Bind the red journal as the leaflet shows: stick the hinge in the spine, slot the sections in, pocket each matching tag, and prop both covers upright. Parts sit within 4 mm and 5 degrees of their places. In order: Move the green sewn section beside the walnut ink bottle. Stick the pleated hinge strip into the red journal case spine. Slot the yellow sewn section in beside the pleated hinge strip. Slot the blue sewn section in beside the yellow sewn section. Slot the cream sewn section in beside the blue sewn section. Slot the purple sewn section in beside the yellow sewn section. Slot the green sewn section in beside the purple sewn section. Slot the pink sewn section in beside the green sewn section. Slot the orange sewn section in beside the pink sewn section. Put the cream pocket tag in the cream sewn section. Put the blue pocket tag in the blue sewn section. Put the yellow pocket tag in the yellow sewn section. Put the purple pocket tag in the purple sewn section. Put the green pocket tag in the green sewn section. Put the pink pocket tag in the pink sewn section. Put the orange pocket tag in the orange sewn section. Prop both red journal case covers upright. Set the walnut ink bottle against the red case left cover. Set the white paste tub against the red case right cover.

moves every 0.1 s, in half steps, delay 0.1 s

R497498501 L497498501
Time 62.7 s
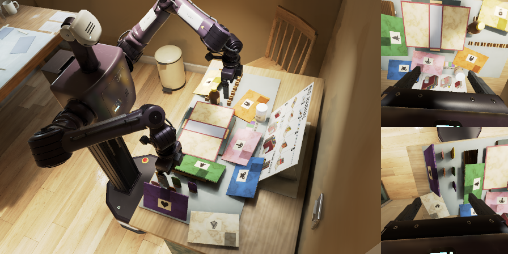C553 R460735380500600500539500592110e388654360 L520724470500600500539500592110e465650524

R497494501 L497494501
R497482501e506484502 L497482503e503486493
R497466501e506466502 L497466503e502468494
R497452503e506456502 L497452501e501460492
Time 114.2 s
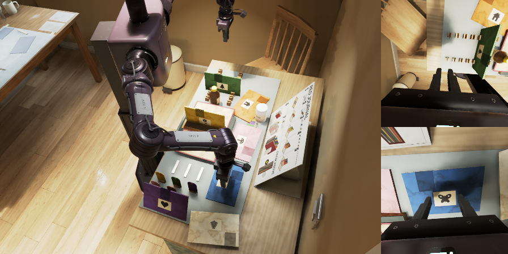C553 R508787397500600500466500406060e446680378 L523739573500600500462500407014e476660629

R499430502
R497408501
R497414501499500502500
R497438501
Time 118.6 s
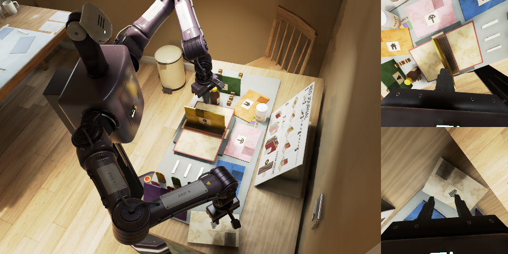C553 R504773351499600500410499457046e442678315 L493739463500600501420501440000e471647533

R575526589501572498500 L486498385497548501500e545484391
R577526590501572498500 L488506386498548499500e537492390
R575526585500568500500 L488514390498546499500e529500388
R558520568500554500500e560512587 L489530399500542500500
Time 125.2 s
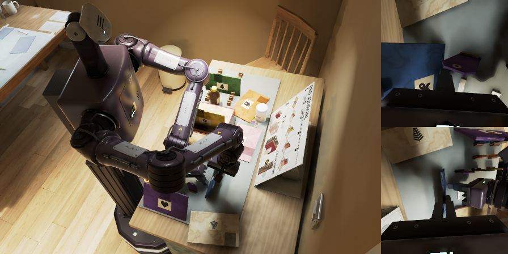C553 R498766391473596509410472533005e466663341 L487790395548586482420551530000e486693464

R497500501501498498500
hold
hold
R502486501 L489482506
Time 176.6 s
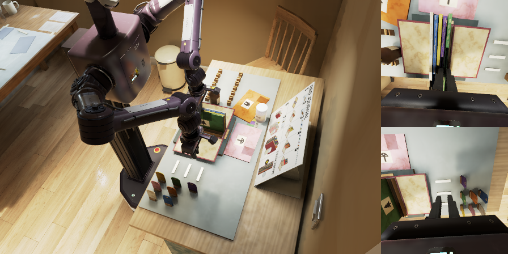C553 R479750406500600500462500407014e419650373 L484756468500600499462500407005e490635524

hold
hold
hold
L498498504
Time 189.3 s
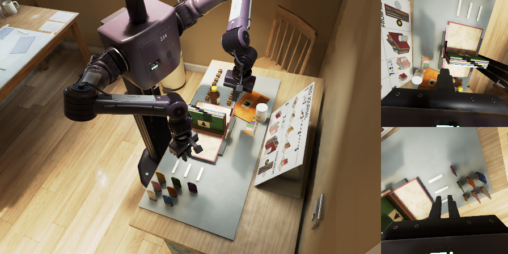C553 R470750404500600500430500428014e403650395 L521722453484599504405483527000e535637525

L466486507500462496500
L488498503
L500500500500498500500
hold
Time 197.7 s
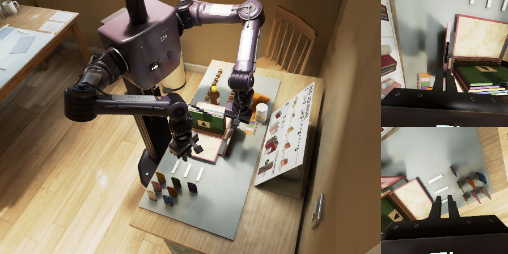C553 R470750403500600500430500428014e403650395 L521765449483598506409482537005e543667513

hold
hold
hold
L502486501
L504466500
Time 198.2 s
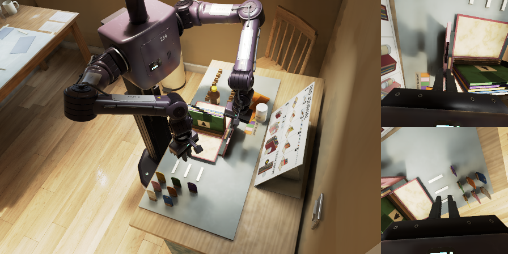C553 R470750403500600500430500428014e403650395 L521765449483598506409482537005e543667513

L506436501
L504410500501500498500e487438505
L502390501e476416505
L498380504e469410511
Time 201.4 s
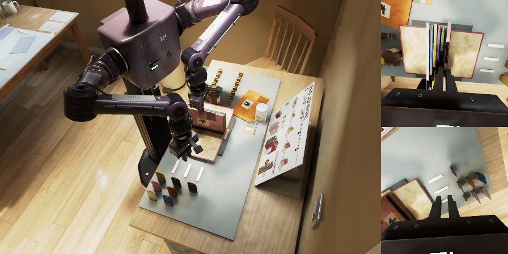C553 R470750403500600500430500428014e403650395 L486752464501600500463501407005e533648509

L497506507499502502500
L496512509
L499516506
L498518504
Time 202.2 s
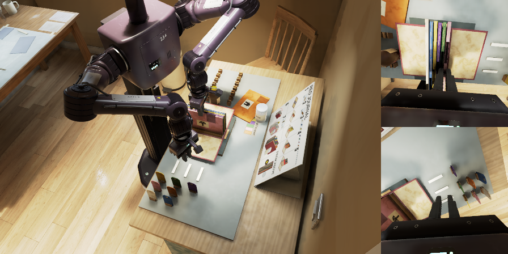C553 R470750403500600500430500428014e403650395 L486756464500600500462500408005e534651508

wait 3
L500498504
hold
hold
L500498504500500500510
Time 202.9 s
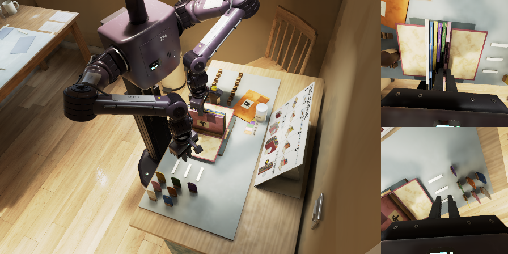C553 R470750403500600500430500428014e403650395 L486756464500600500462500408005e535651508

L500500504500500500509
hold
L498498504
L498496504
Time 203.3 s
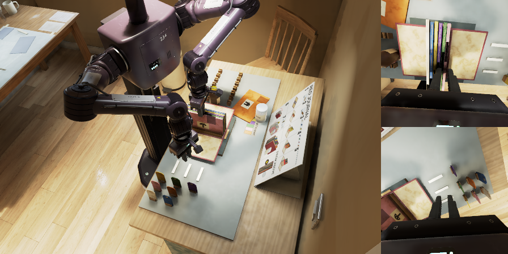C553 R470750403500600500430500428014e403650395 L486757465500600500462500408014e535651508

L499482502
L504468506500494500540
L523470518500468500540
L543480532500442500540e528496556
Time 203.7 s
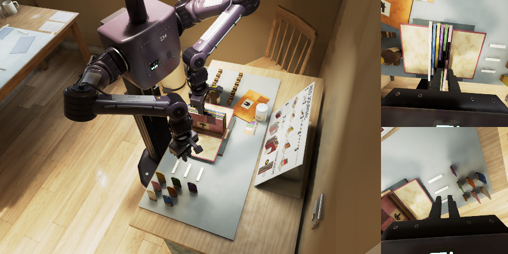C553 R470750403500600500430500428014e403650395 L487752465500600500467500406014e535649510

L561490541500424500540e533504569
L567496546500412500540e537514577
L568500549500408500540e533518580
L567500546500408500527e528518582
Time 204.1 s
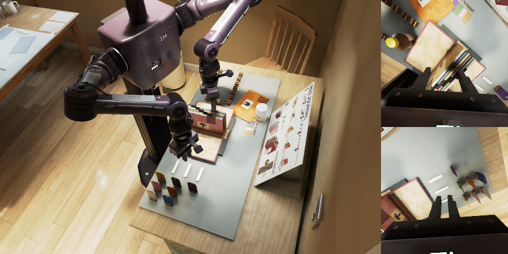C553 R470750404500600500430500428014e403650395 L501750474500600500527500404070e542650525

L567498546500410500500e521520583
L567500546500410500500e514520583
L567502546501410498500
L565504546501408498500
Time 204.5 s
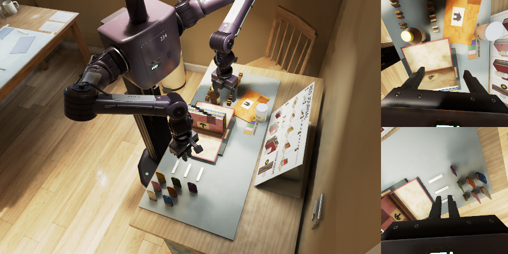C553 R470750404500600500430500428014e403650395 L514750483500600499578500437089e547654544

L565516546502410501500
L565532546502412501500
L564554543500414500500e499536548
L562574542500416500500e499538539
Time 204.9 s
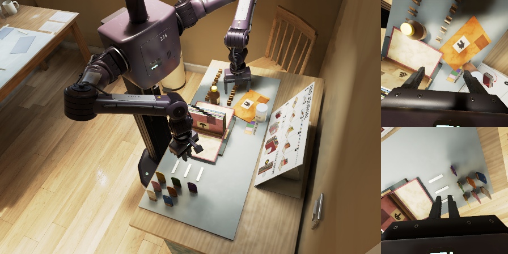C553 R470750404500600500430500428014e403650395 L531756494500600500599500511089e548662560

L561588541500418500500e500550530
L558594538501422498500e501558529
L547580533499436497500e498548519
L532556522498454499500e498536514
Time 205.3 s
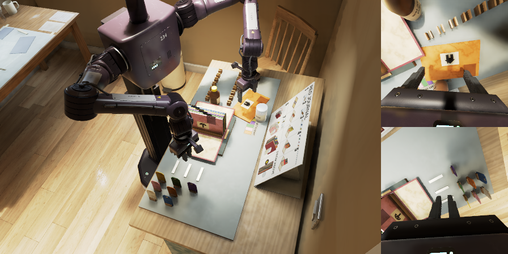C553 R470750404499600500430500428014e403650395 L544776503500600500575500567089e547672568

L515528511498476499500e499520502
Le502508496
L496496498501500498500
hold
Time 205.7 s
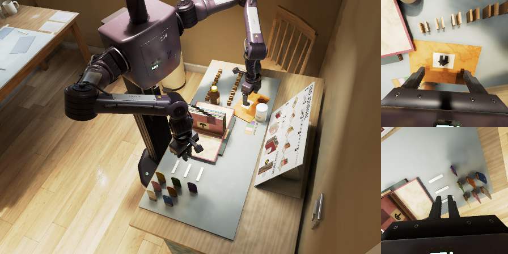C553 R471750404500600500430500428014e403650395 L548781505500600499563500578089e547677571

L497500501500500500500
hold
L497506501
L496516498
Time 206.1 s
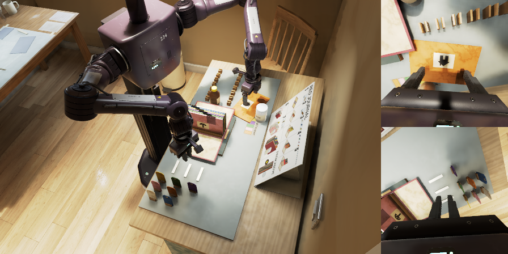C553 R471750404499600500430500428014e403650395 L548782505500600500563500578089e547677571

L497530497500502500500
L497540497
L496538498
L497528501
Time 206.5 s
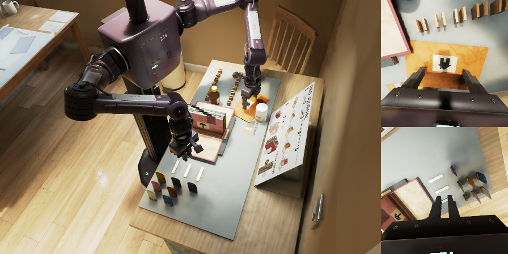C553 R470750404500600500430500428014e403650395 L547789505500600500564500577089e548680568

L497518501
L497510501
L496506509500496500500e498510504
L495506517499490502500e494514519
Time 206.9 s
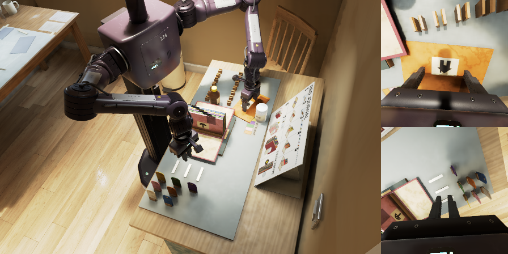C553 R470750404500600500430500428014e403650395 L547792504500600500563500577089e548681566

L494506530499486502500
L495506533500484500500
L493506536499482502500
L492506538499480502500
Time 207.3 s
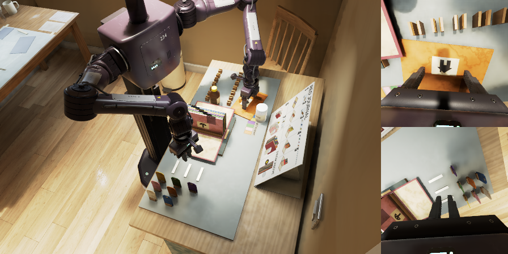C553 R470750404500600500430500428014e403650395 L547792510500600500555500584089e546683571

L492506534499480502500
L492506534499482502500
L493506532499484502500
L493504527499486502500
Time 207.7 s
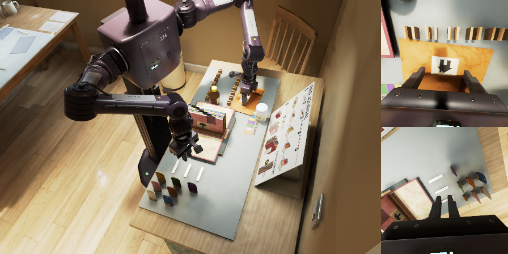C553 R470750404500600500430500428014e403650395 L546792516500600500543500590089e543683578

L495502517
L496494509
L497474503
L498456499
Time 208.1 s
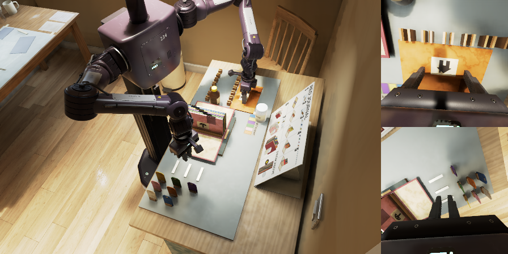C553 R471750404499600500430499428014e403650395 L545791519499600500539500592089e542683582

L497468501
hold
hold
hold
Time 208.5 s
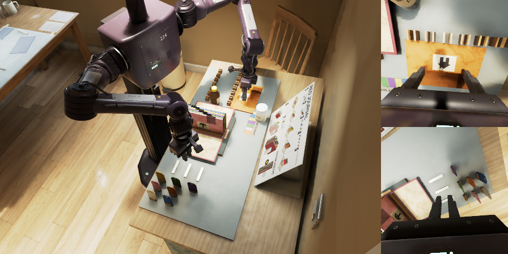C553 R470750404500600500430500428014e403650395 L545786519499600500539501592089e540682584

hold
hold
L494498499
L494498498
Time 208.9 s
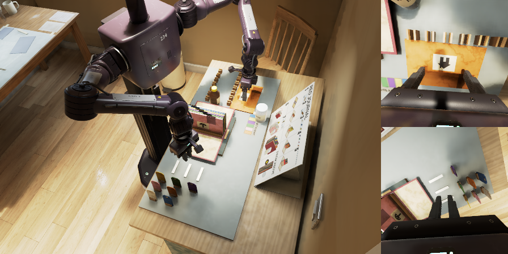C553 R471750404499600500430499428014e403650395 L545786519499600500539501592089e540682584

hold
L498498499
hold
hold
L503498497500512500460
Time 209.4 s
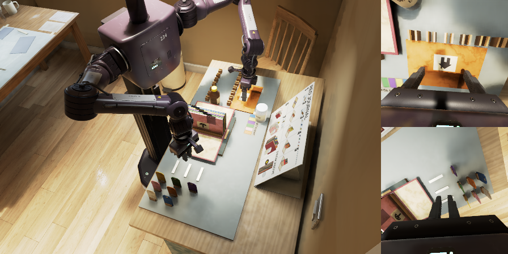C553 R471750404499600500430500428014e403650395 L545786519499600500539501592089e540682584

L511496494501528498460
L524494489501550498460
L535492485500568500500e515494471
L541490481500580500466e516488472
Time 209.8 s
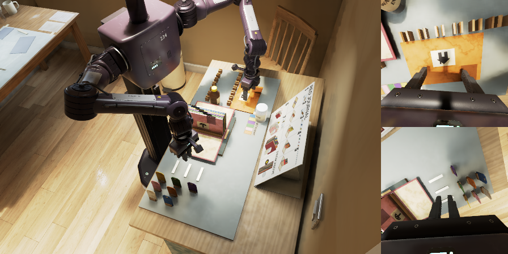C553 R470750404500600500430500428014e403650395 L549786517500600500564500577072e541681582

L544490480501586498500e515490470
L543490481501586498500e515492470
L543490481500586500500e516492468
L543490481500588500500e514490467
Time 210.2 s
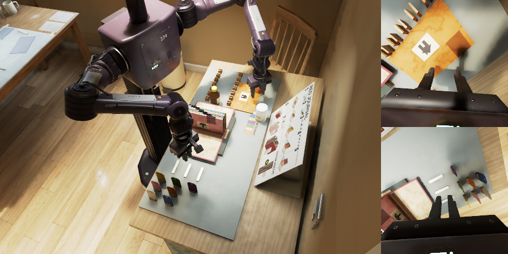C553 R471750404499600500430499428014e403650395 L559784512500600500597500523046e544679576

L541490481499584497500e512488466
L532492486499568497500e509492474
L524494489500548500500
L511496496500524500500
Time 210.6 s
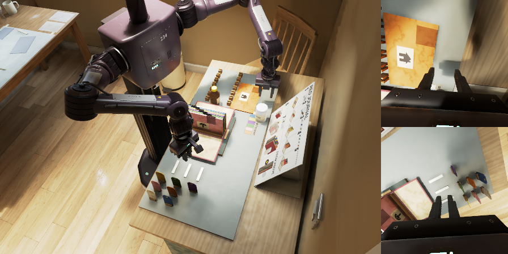C553 R471750404499600500430499428014e403650395 L568782509500600500594500466046e547677571

hold
hold
L497508501500500500500
L497520501500502500500
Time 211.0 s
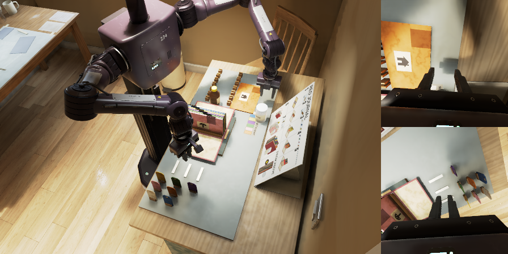C553 R470750404500600500430500428014e403650395 L569782508500600500592500460046e547677570

L497532501
L500538500500502500500
L499536502
L497528503
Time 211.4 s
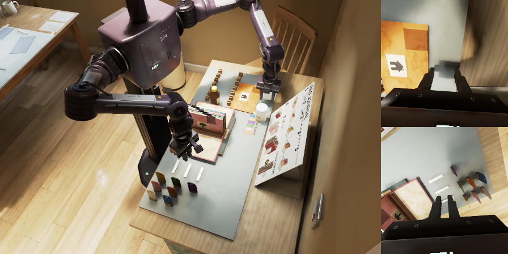C553 R471750404499600500430500428014e403650395 L569790508500600500591500459046e548679567

L489516504
L483504508501498498500e497514507
L484500513501494498500
L487498516500494500500
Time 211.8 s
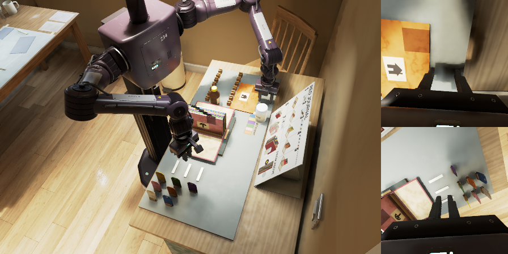C553 R471750404499600500430500428014e403650395 L567793509500600500592500460045e548682567

L492490509500498504500
L492480508504500511500
L489470506506500516500
L486462507509500519500
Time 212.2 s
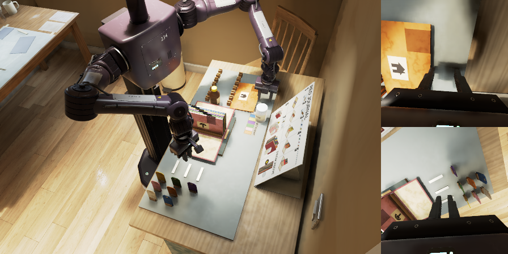C553 R471750404499600500430499428014e403650395 L567791511496600501592504462045e547682569

L482462507509500519500
Re506500501 L478462510509500519500e508484471
L474464510510500522500e509482469
L470466513510500522500
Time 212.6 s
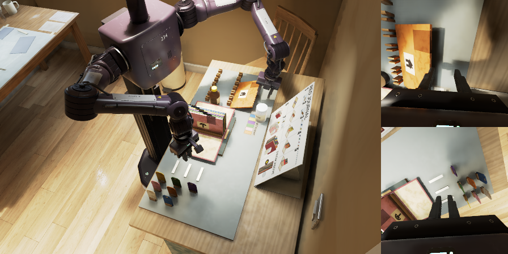C553 R471750404499600500430499428014e403650395 L565782512482598507591519463045e548679566

L466468514508500521500
L463470515508500521500
L460474517508500521500e505486478
L457476519509500519500e504480476
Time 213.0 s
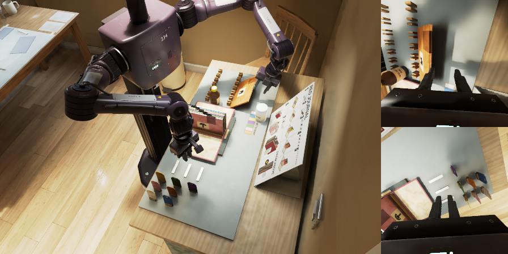C553 R471750404499600500430499428014e403650395 L560776514469594512587533465045e549677563

L455480520509500519500e503484477
L453484519508500521500e503486477
L452488521509502519500e503488477
L452492521509502519500e503498482
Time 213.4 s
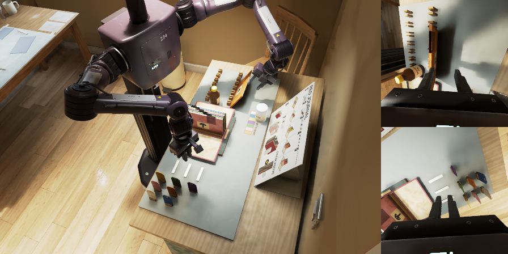C553 R470750404499600500430500428014e403650395 L551770517453586519580550467046e549672560

L455498520508500517500e503504484
L462500516505500513500e502500486
L476492511504500506500e501490494
L491484505e499482493
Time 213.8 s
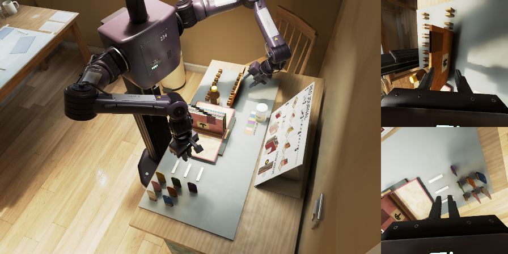C553 R470750404500600500430500428014e403650395 L543768520443579523573562470046e550671557

L499486502
hold
L497498501499500497500
L496498500496500494460
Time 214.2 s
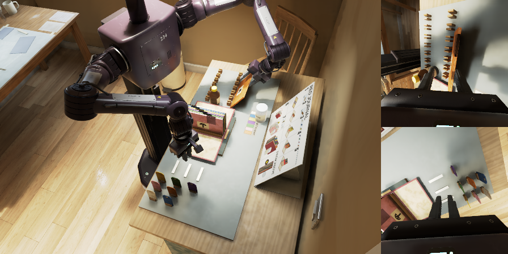C553 R470750404499600500430500428014e403650395 L543766521443579524573561470046e549669557

L492500503491500481460
L487500505486500466460
L475496513481500453500
L465494515477500447469
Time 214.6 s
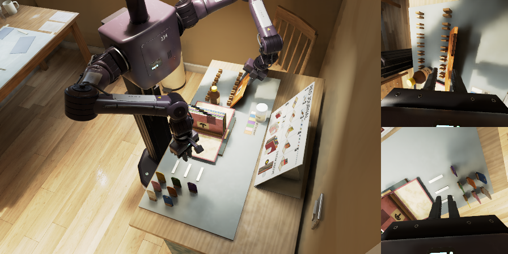C553 R471750404499600500430500428014e403650395 L541766522460590517583544466024e547669568

L473492508484500462500
L484494502493500482500
L494498499497500492500
L496500500
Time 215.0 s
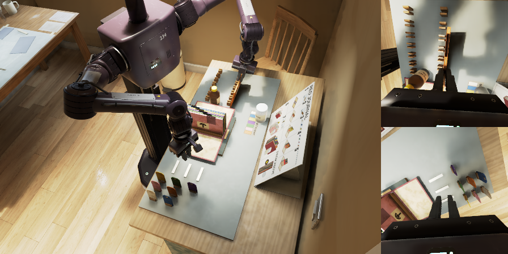C553 R470750404500600500430500428014e403650395 L536765523482598507591519463005e539674587

hold
hold
hold
hold
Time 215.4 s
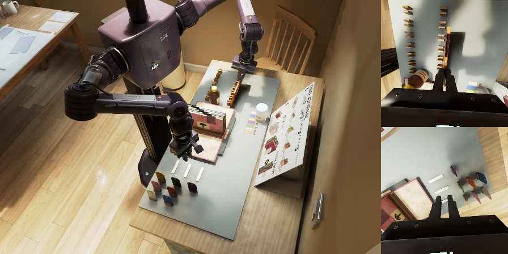C553 R471750404499600500430499428014e403650395 L536765523484598507591518463005e538675588

L503484497501500498500
L511468494
L519450486499500497500
L524438480498500495500e505458483
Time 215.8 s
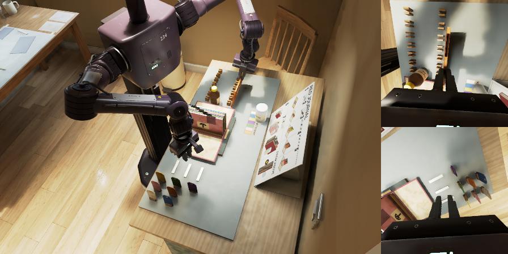C553 R471750404499600500430499428014e403650395 L538761523484599507591517463005e538674588

L527426473496500494500e505438474
L537408464496500489500e501424472
L541398457497502488500e499418467
L540394454495502487500e494420463
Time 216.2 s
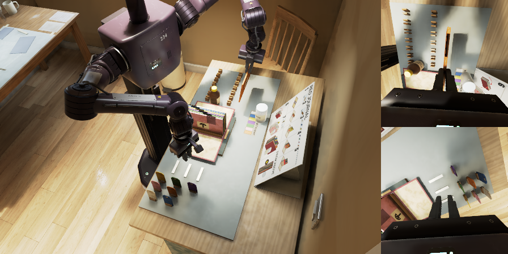C553 R471750404499600500430499428014e403650395 L546743515491600504592510462005e538663584

L530402452494506489500e491426461
L507418449495516491500e491434459
L478438445496528494500
L449458441498540495500
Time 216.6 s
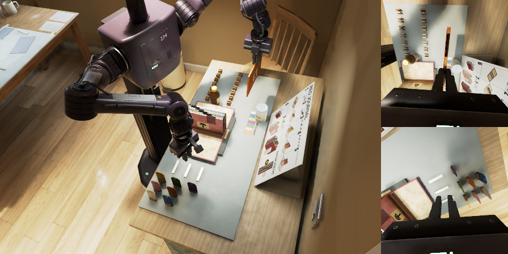C553 R471750404499600500430499428014e403650395 L550723504499600501589501454005e536647577

L425476437499550497500
L405490433498558499500e495458437
L395498431500562500500e492456427
L392500432499564502500e489460419
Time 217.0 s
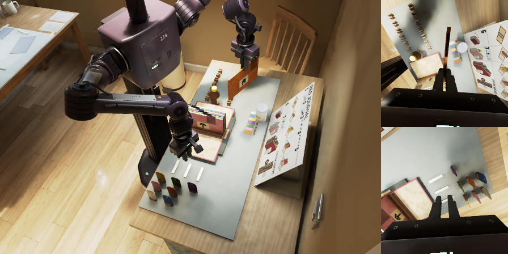C553 R470750404499600500430499428014e403650395 L533719490501600500564499423005e535637565

L392500432499564502500e486466416
L394500432499562502500e482470410
L394500432499562502500e476472405
L394500432499564502500e468476403
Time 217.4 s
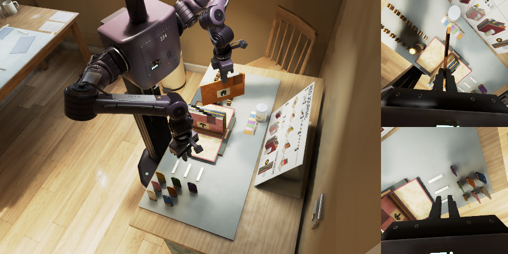C553 R470750404500600500430500428014e403650395 L510719474501600501520500402005e531628546

L396504433497562501500e461482405
L404512439497556501500
L422530449499548502500
L446558464499534502500
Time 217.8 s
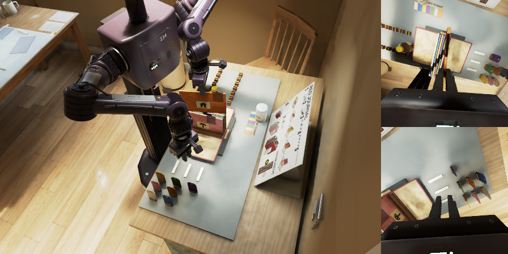C553 R470750403500600500430500428014e403650395 L488721460501600500475501403005e523624525

L470582478497520501500
L490600493497508501500e502542440
L502600510e507542453
L509578524
